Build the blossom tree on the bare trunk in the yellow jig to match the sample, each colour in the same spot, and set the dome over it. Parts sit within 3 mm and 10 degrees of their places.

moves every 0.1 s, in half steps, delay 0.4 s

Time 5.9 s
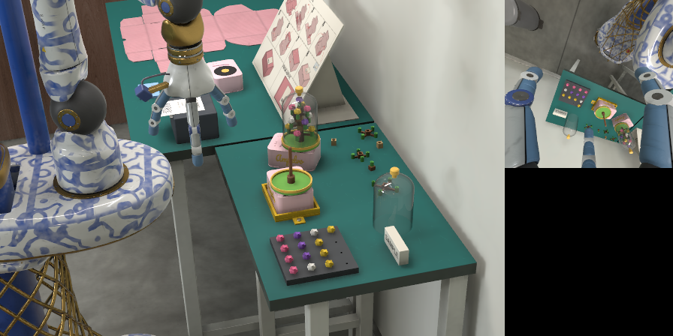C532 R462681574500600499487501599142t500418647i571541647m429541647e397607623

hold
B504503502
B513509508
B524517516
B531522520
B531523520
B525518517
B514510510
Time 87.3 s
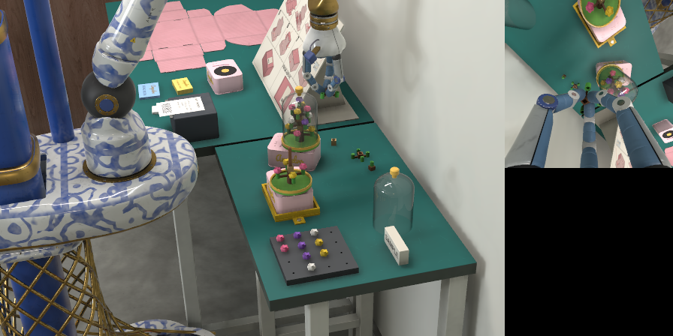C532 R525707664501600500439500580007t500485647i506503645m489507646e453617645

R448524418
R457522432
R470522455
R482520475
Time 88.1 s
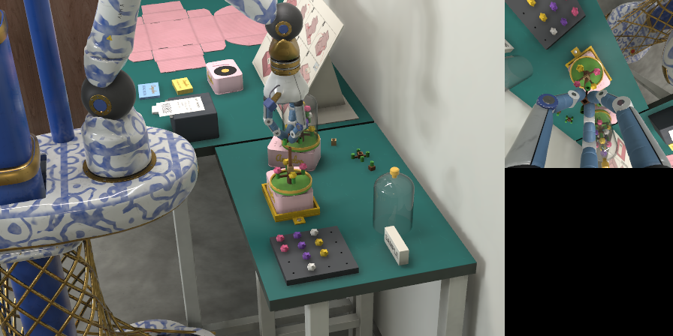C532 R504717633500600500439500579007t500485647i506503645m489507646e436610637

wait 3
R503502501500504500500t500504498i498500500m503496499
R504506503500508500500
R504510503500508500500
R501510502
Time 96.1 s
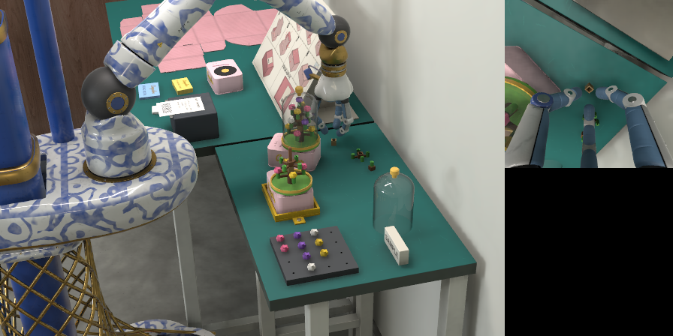C532 R534750698500600500599500516025t500479647i518511647m483511646e473641672

R500514500
hold
hold
Rt500503500i498498500m502498500
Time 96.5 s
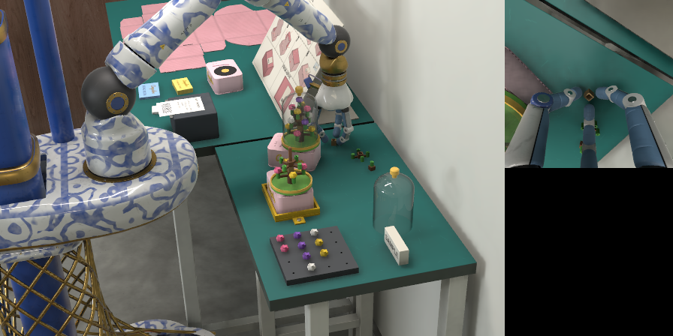C532 R534757698500600500599500516025t500479647i518511647m483511646e475644673

Rt500505500i496497500m504497500
Ri496497500
Rt500505500i495497500m504497500
Rt500505500i495497500m504497500
Rt500505500i495497500m504498500
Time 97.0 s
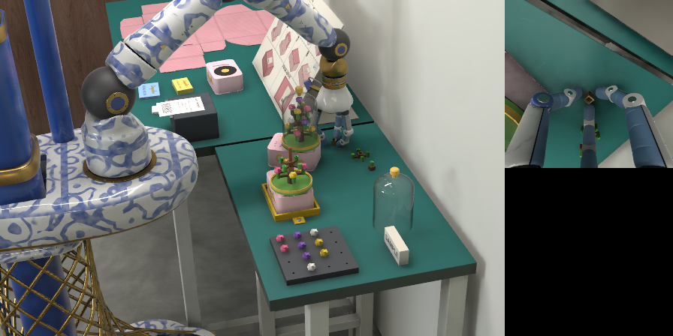C532 R534757698500600500599500516024t500480647i517510647m483510646e476644673

Rt500501500i499499500m501500500
Rt500503498i495497497m505497497
hold
Ri495498497
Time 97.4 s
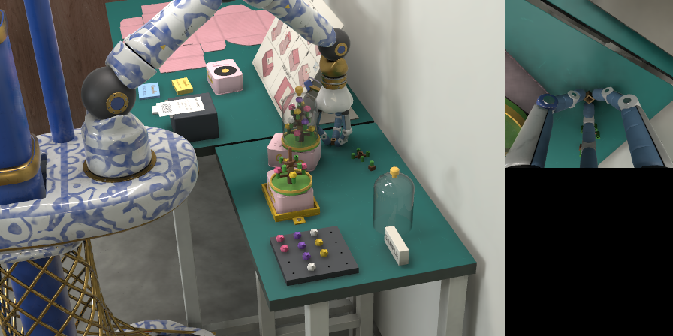C532 R534757698500600500599500516012t500486647i512507647m487507647e476644673

Rm504498498
hold
Ri496498498
R500498500
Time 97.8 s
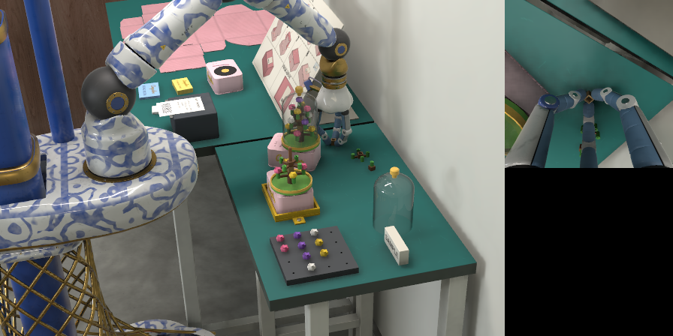C532 R534757698500600500599500516011t500487647i512506647m488507647e476644673

R500482500
R500460500
R499432498
R499410498
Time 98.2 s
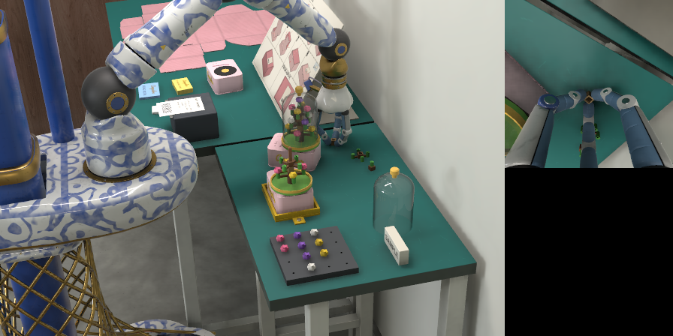C532 R534757698500600500599500516011t500487646i511506647m488507647e476644673

R500396500
R500392500
R499394494501498502500
R494398483
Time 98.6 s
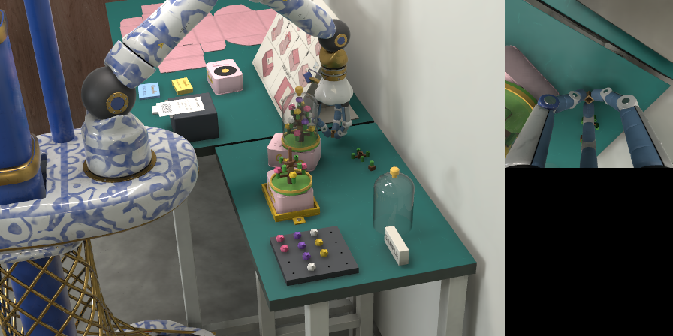C532 R534750698500600500599500516011t500487646i511506647m488507647e473640672

R487404468498496501500
R481410456498492501500
R475428443498490501500
R472450431501490502500
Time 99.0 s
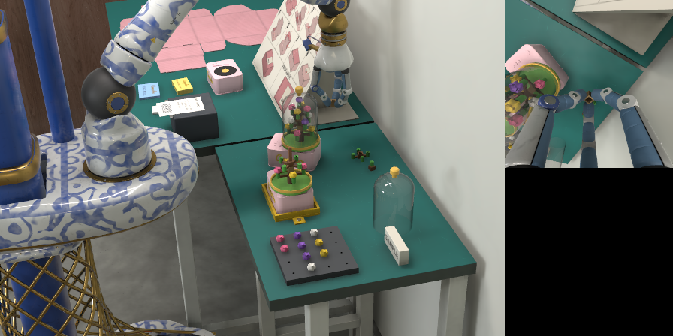C532 R534725697500600501599499517011t500487646i511506647m488507647e464629666

R466470419501488502500
R462486405499486503500
R460502400498486501500
R459514398498486501500
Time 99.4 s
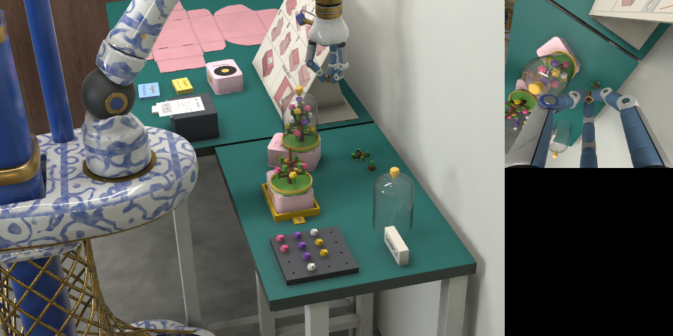C532 R530709689501600500598499521011t500487646i511506647m488507647e458622661

R458522401498486501500
R460524401500486500500
R460526400500486500500
R460526401498486501500
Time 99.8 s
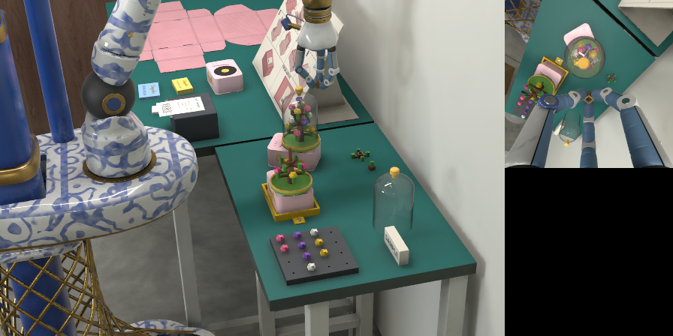C532 R521706667501600500595499531011t500487646i511506647m488507647e446614650

R464524413498488501500
R470522426498490501500
R478522448499492503500
R489520472
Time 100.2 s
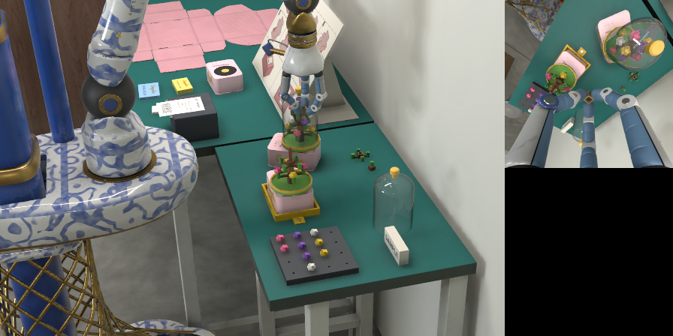C532 R512712647501600501591499541011t500487646i511506647m488507647e439611643

R497514488
R498506496
R499502498
hold
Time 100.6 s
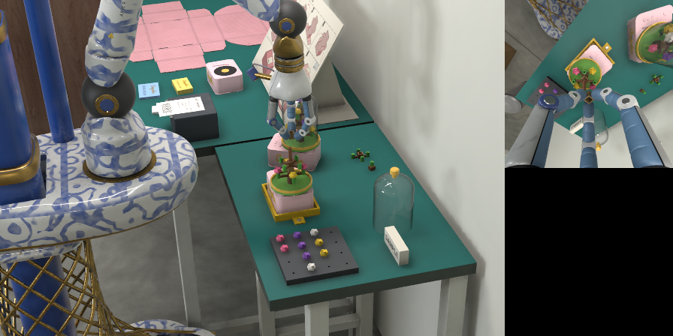C532 R507716634500600500588500547011t500487646i511506647m488507647e438610641

hold
hold
R500502500499498498500
R500508500
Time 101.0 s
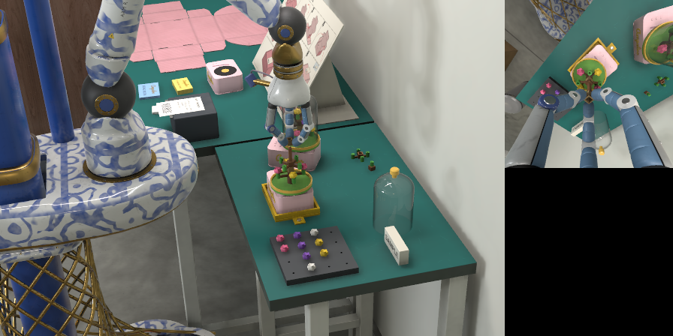C532 R506718632500600500588500547011t500487646i511506647m488507647e439611640

R500510500500498500500
R500512500
R500512500500496500500
R498510501
R499508498500498500500
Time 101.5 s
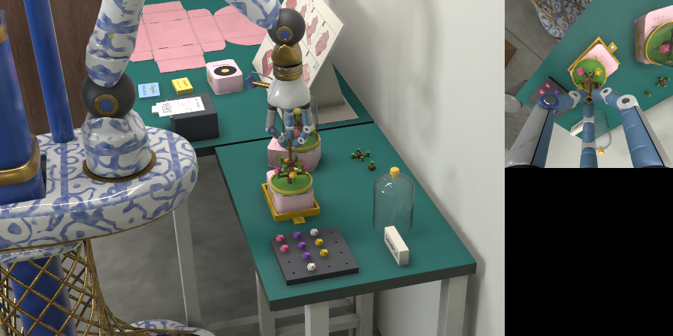C532 R506719632500600500588500548011t500487646i511506647m488507647e439611640

R499506498
R500502500
hold
hold
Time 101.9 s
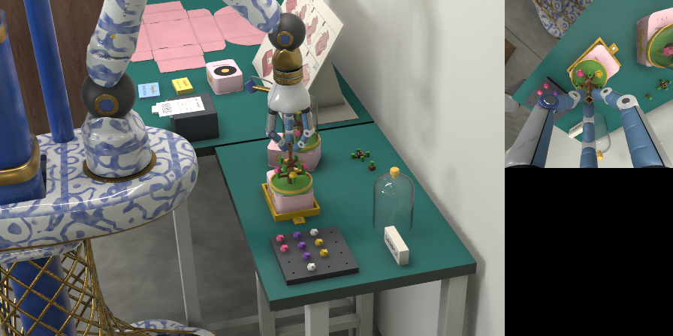C532 R506721632500600500587500550011t500487646i511507647m488507647e440611640

hold
Rm505497498
hold
R500508500
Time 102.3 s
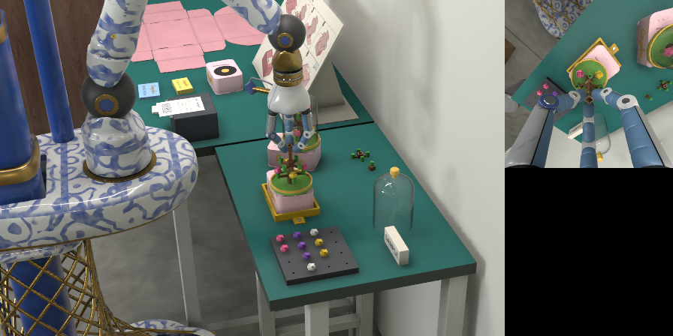C532 R506722632500600500587500550011t500487646i511507647m488507647e441611640

R500524500
R499532498
R499528498i497499499
R499516498t500501500i498499500m502499499
R500508500t500499500i500499500m499500500
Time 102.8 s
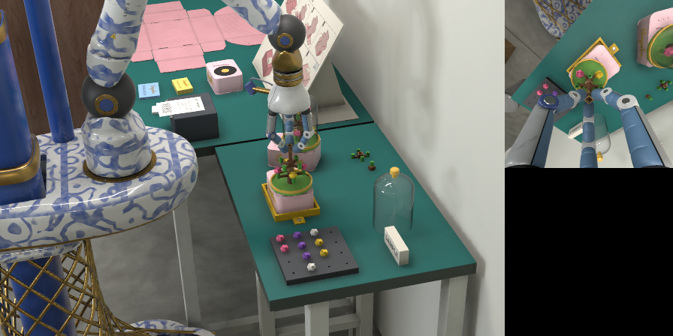C532 R506722632500600500587500550011t500487646i512507647m488507647e441611640

Ri501500500
Rt500498500i501501499m498501500
Rt500498500i502502499m498501500
Rt500496500i503502500m497502500
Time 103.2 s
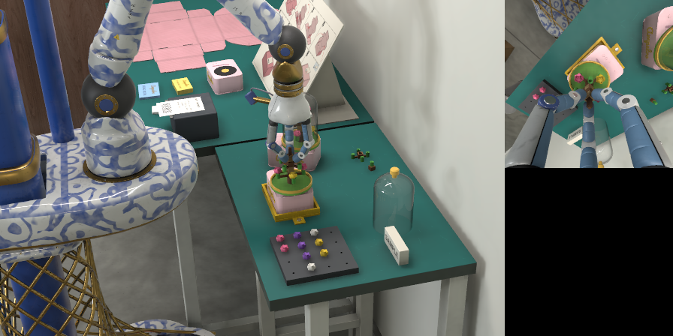C532 R506728632500600500586500550012t500487647i512507647m488507647e445613640

Rt500496500i504503500m496503500
Ri503502500m497502500
Rt500498500
hold
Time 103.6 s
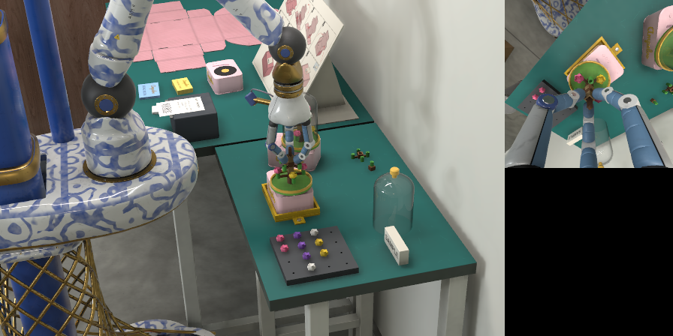C532 R506728632500600500587500550015t500485647i514508647m486507647e445613640

hold
R500496500
R500480500
R501462497m501500500
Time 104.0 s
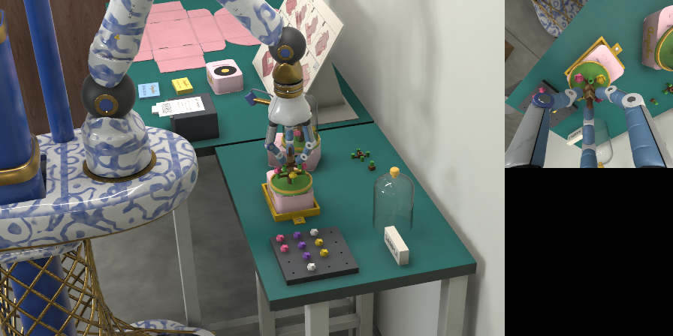C532 R506728632500600500587500550024t500480647i517510647m483510647e445613640

R500454491500496500500
R503456479500492500500
R507474459500484500500
R509496438500476500500
R511520420500468500500
